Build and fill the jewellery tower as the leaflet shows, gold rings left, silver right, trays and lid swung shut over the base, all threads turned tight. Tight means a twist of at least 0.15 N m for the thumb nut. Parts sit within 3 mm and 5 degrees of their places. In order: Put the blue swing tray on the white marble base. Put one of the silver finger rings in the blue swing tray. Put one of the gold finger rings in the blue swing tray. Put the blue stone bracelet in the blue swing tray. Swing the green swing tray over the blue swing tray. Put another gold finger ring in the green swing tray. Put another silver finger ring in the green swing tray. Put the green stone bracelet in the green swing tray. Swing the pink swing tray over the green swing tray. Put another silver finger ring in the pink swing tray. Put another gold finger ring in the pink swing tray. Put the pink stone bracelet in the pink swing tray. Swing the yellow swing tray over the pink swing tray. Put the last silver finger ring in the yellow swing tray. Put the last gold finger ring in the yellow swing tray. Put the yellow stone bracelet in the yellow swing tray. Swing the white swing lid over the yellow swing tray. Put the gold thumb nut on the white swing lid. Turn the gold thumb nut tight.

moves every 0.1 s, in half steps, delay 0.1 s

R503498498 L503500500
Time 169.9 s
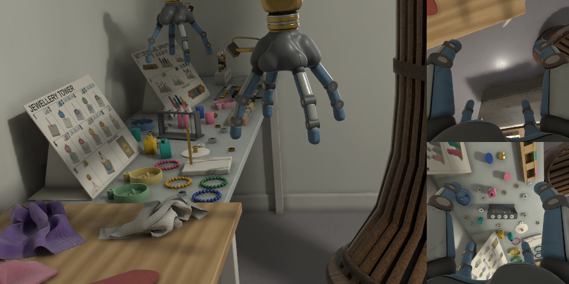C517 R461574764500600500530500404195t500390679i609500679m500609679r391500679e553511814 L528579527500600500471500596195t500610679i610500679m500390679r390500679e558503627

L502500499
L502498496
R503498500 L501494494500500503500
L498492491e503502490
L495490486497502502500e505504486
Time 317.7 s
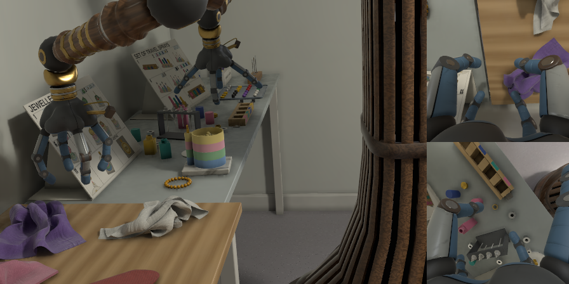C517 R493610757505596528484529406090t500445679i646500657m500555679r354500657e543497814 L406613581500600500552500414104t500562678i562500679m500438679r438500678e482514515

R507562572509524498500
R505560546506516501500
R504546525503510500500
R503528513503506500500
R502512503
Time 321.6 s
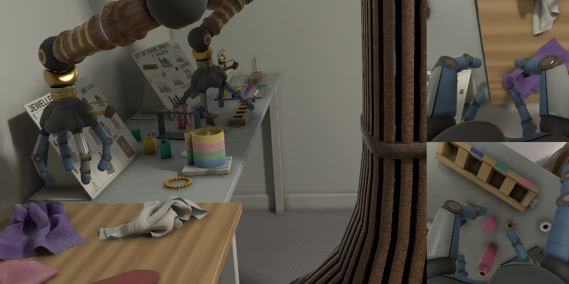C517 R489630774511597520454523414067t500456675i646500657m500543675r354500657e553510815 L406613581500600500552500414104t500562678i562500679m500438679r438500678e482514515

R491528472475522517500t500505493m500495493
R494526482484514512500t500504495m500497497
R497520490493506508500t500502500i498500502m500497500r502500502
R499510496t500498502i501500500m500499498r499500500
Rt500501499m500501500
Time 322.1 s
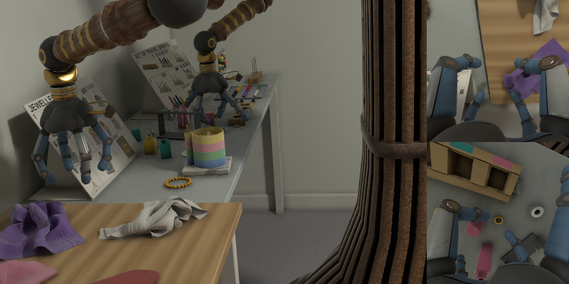C517 R486637767501600500439501421052t500465666i645500658m500536667r355500658e566521815 L406613581500600500552500414104t500562678i562500679m500438679r438500678e482514515

Rt500501500i499500501m500498498r501500501
Rt500501499i499500500m500500499r501500500
Ri499500501m500499499r501500501
Rt500503497i496500503m500496498r504500503
Rt500501498i501500499m500500499r499500499
Rt500501499i500500501m500498499r500500501
R502500499t500500499i503500498m500500499r497500498
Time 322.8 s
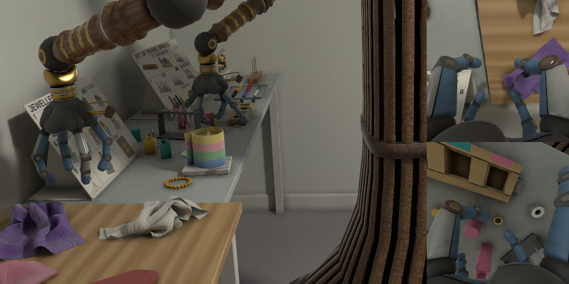C517 R486638767500600500439500421047t500466664i645500658m500533664r355500658e566521815 L406613581500600500552500414104t500562678i562500679m500438679r438500678e482514515

R502508499t500506499i501500499m500494499
R500518497t500511499m500489499
R502522499m500487499
R502518499t500507499m500488499
R503512498t500506499m500494499
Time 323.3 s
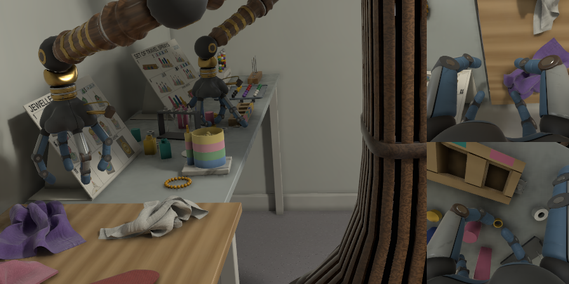C517 R485642766500600500439500421025t500477663i642500661m500522663r354500658e565523814 L406613581500600500552500414104t500562678i562500679m500438679r438500678e482514515

R503506498t500505500m500496500
R502502499t500505500
Rt500500499i503500497m500498499
Rt500501497i499500500m500495496r504500503
Rt500501498i496500503r508500507
Rt500503498i495500504m500495497r508500506
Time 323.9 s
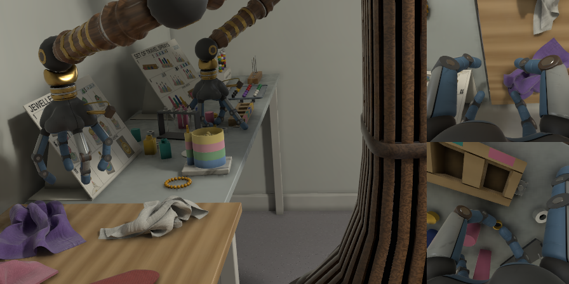C517 R486643766500600500439500421016t500481662i640500663m500517662r355500659e565524814 L406613581500600500552500414104t500562678i562500679m500438679r438500678e482514515

Rt500503499i497500502m500496498r508500506
R501498502i497500502r508500506
R501494502r508500505
R502482499r508500505
R502466499
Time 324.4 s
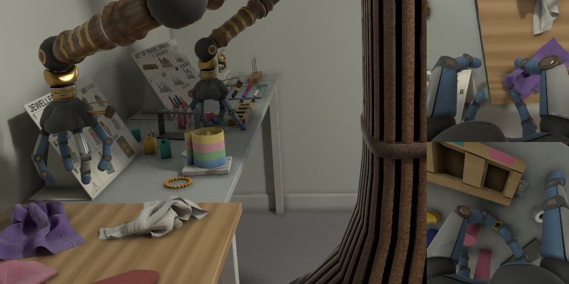C517 R485642766500600500439500421015t500482662i632500669m500516662r367500668e565524814 L406613581500600500552500414104t500562678i562500679m500438679r438500678e482514515

R503442498i502500498r507500504e498462511
R502414496e502444516
R500394487500502500500r506500503e501440514
R502386473499504498500e497440512
R500398447499508498500e479458506
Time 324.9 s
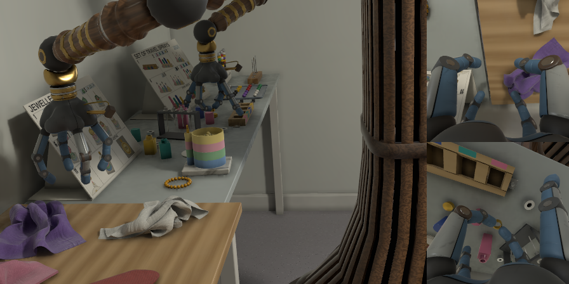C517 R486621765499600500438500422014t500482662i626500673m500516662r378500674e567509818 L406613581500600500552500414104t500562678i562500679m500438679r438500678e482514515

R497422417499512498500e456482498
R496450392499516498500e432506489
R497474381500518500500
R498488376500518500500
R499494373499518498500
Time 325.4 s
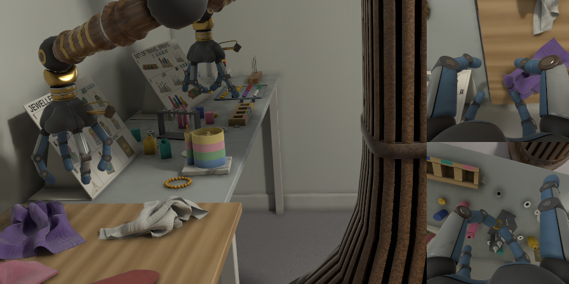C517 R485606743499600500429500430014t500482662i626500673m500516662r379500674e555510816 L406613581500600500552500414104t500562678i562500679m500438679r438500678e482514515

R499494373499518498500
R500496374500518500500e392548444
R498496376498518501500e396548436
R498494376498518501500e400550428
R498494376498518501500e401550417
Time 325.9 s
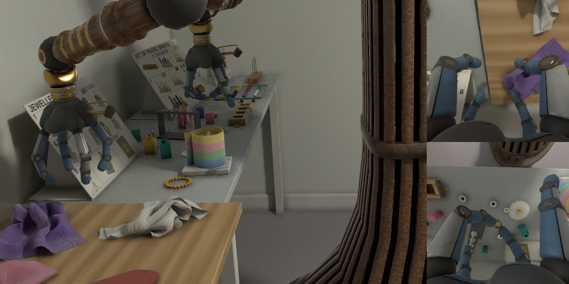C517 R484605705500600500417500445014t500482662i626500673m500516662r379500674e523526798 L406613581500600500552500414104t500562678i562500679m500438679r438500678e482514515

R498496376498518501500e405548409
R499496377499520498500e410546402
R499494377500520500500e416544396
R499500380498518501500e426540393
R499506383498516501500e439538393
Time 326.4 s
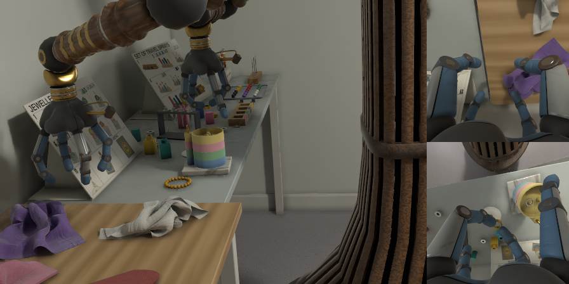C517 R484603675501600501408501460014t500482662i626500673m500516662r379500674e503536776 L406613581500600500552500414104t500562678i562500679m500438679r438500678e482514515

R500516397498514501500e454534404
R501530422498512501500e474532427
R501534449497508502500e489526453
R501526472497504502500
R503516490
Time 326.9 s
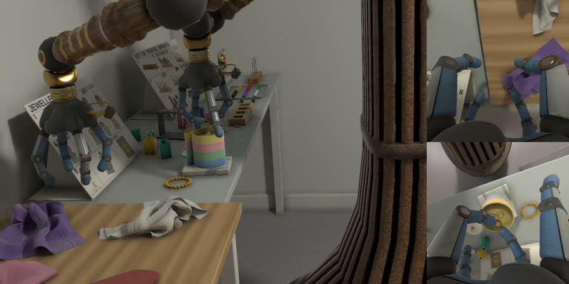C517 R484609649501600501404501472014t500482662i626500673m500516662r379500674e492545752 L406613581500600500552500414104t500562678i562500679m500438679r438500678e482514515

R502506499
hold
hold
hold
hold
R504498502500502500500
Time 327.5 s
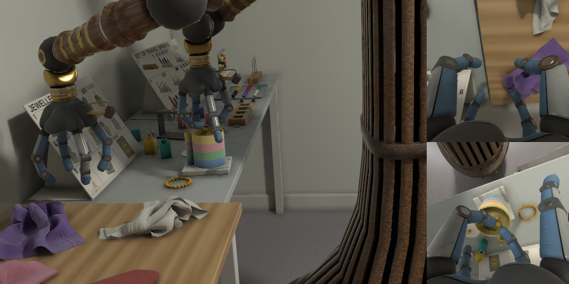C517 R483611648500600500404500472014t500482662i626500673m500516662r379500674e492546751 L406613581500600500552500414104t500562678i562500679m500438679r438500678e482514515

R502500503
R501508502
R500516500
R500518500
R501514502
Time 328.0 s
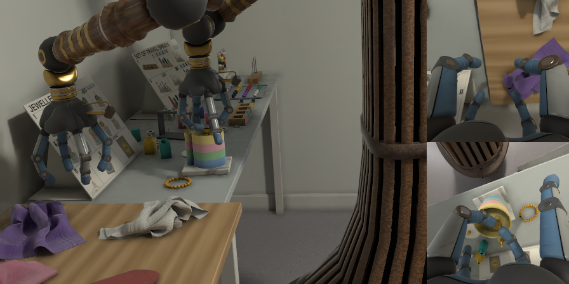C517 R483613648500600500404500473014t500482662i626500673m500516662r379500674e492547751 L406613581500600500552500414104t500562678i562500679m500438679r438500678e482514515

R502508503
R502504503
R501502502
hold
hold
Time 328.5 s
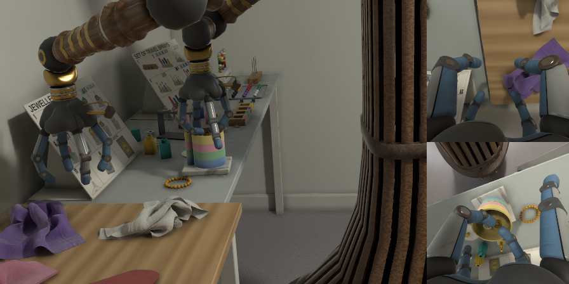C517 R483616648500600500404500473014t500482662i626500673m500516662r379500674e493548751 L406613581500600500552500414104t500562678i562500679m500438679r438500678e482514515

hold
hold
R504498505
hold
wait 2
R503500500500498500500t500501499i503500498m500498499
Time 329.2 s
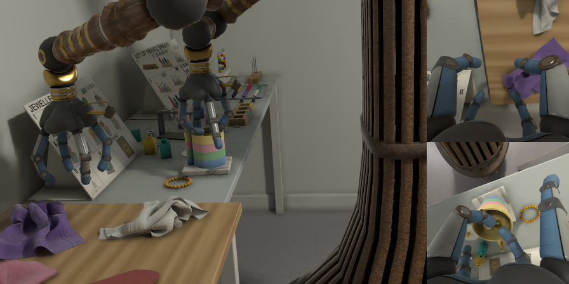C517 R483616648500600500404500473014t500482662i626500673m500516662r379500674e493548752 L406613581500600500552500414104t500562678i562500679m500438679r438500678e482514515

R503500500500496500500t500499500i501500500m500499500
R502498503500496500500m500501500
Rt500498500m500502500
R501494502t500495500i506500496m500507500r493500496
R503490500t500490501i513500491m500512501r485500491
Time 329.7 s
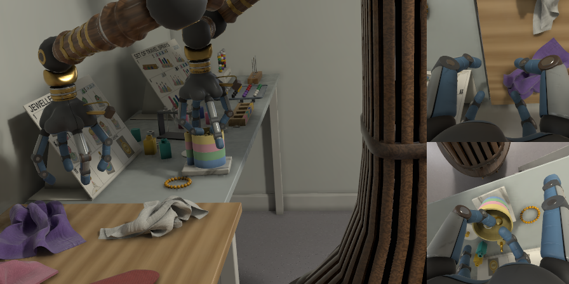C517 R483616648500600500404500471017t500480662i626500673m500517662r379500674e493548752 L406613581500600500552500414104t500562678i562500679m500438679r438500678e482514515

R500478500t500492501r481500488
R495466496i509500493r484500489e485482494
R477468480t500499500i507500494r490500492e476478478
R458480462500498500500r495500495e470482460
R436498446500496500500i508500493r497500497e467486440
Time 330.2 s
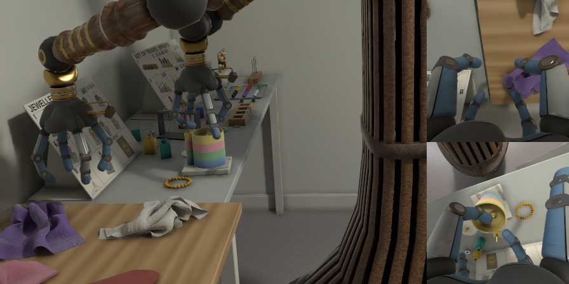C517 R479609645500600500404500471037t500471663i639500664m500528663r357500660e490545749 L406613581500600500552500414104t500562678i562500679m500438679r438500678e482514515

R423516435500496500500i505500496e467490430
R424542437498496501500i505500496e477500430
R436564446e487510437
R450578458498498504500
R459584466498498504500i502500498
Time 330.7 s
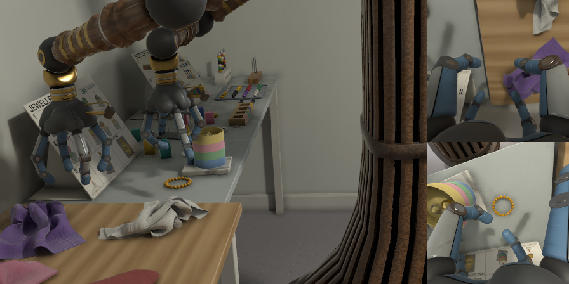C517 R460620628501600501405502468037t500471663i644500659m500528663r354500658e483543731 L406613581500600500552500414104t500562678i562500679m500438679r438500678e482514515

R469576476
R481564485e505518471
R488544491i503500497
R495526496
R500512503
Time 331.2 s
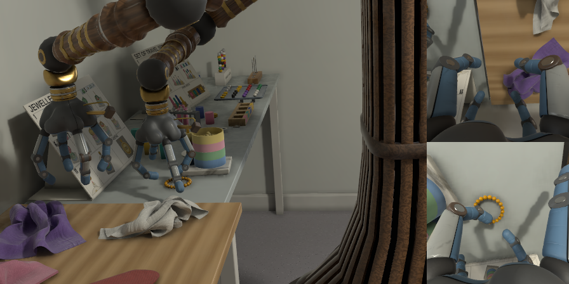C517 R454637623500600500406501467038t500471663i644500660m500528663r354500658e484548721 L406613581500600500552500414104t500562678i562500679m500438679r438500678e482514515

R502502503
hold
hold
hold
R501510502t500505500i502500498m500495500
R501520502500502500500
